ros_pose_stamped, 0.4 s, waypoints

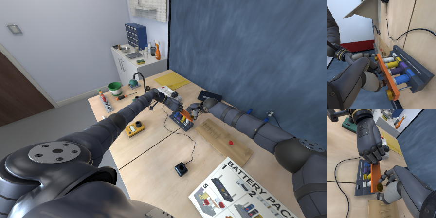R 636 101 120, 0 0 -100, 77 64 0, 16, tips 12 24 125, 20 66 125, 7 45 69, -10 41 62, -22 40 56. L 670 202 113, 70 -40 -59, 49 87 -1, 1, tips 15 -35 124, 16 -59 126, 7 -43 74, -9 -40 66, -22 -39 60. Base. Head 29 46. Camera 117 38 686, 62 33 -71, 48 -88 0
right_pose: {position: {x: 0.6363, y: 0.1012, z: 0.1203}, orientation: {x: -0.426, y: -0.905, z: 0.002, w: 0.000}}
right_gripper: {position: 0.0164}
right_thumb: {thumb_x: 0.0119, thumb_y: 0.0241, thumb_z: 0.1245}
right_index: {index_x: 0.0199, index_y: 0.0664, index_z: 0.1254}
right_middle: {middle_x: 0.0068, middle_y: 0.0447, middle_z: 0.0691}
right_ring: {ring_x: -0.0096, ring_y: 0.0407, ring_z: 0.0619}
right_little: {little_x: -0.0218, little_y: 0.0402, little_z: 0.0556}
left_pose: {position: {x: 0.6696, y: 0.2019, z: 0.1132}, orientation: {x: 0.224, y: 0.864, z: -0.119, w: 0.435}}
left_gripper: {position: 0.0013}
left_thumb: {thumb_x: 0.0147, thumb_y: -0.0348, thumb_z: 0.1241}
left_index: {index_x: 0.0156, index_y: -0.0590, index_z: 0.1260}
left_middle: {middle_x: 0.0067, middle_y: -0.0433, middle_z: 0.0738}
left_ring: {ring_x: -0.0095, ring_y: -0.0398, ring_z: 0.0664}
left_little: {little_x: -0.0215, little_y: -0.0389, little_z: 0.0598}
base: {forward: 0.0000, left: 0.0000, turn_left: 0.000}
head: {pan: 0.498, tilt: 0.798}

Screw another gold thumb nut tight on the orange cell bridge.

right_pose: {position: {x: 0.6387, y: 0.1013, z: 0.1191}, orientation: {x: -0.430, y: -0.903, z: -0.002, w: -0.002}}
right_gripper: {position: 0.0000}
right_thumb: {thumb_x: 0.0050, thumb_y: 0.0382, thumb_z: 0.1235}
right_index: {index_x: 0.0277, index_y: 0.0532, index_z: 0.1236}
right_middle: {middle_x: 0.0068, middle_y: 0.0446, middle_z: 0.0683}
right_ring: {ring_x: -0.0097, ring_y: 0.0407, ring_z: 0.0611}
right_little: {little_x: -0.0216, little_y: 0.0402, little_z: 0.0557}
left_pose: {position: {x: 0.6684, y: 0.2013, z: 0.0976}, orientation: {x: 0.228, y: 0.869, z: -0.111, w: 0.425}}
left_gripper: {position: 0.0036}
left_thumb: {thumb_x: 0.0146, thumb_y: -0.0349, thumb_z: 0.1248}
left_index: {index_x: 0.0166, index_y: -0.0637, index_z: 0.1258}
left_middle: {middle_x: 0.0067, middle_y: -0.0432, middle_z: 0.0738}
left_ring: {ring_x: -0.0095, ring_y: -0.0399, ring_z: 0.0650}
left_little: {little_x: -0.0213, little_y: -0.0389, little_z: 0.0591}
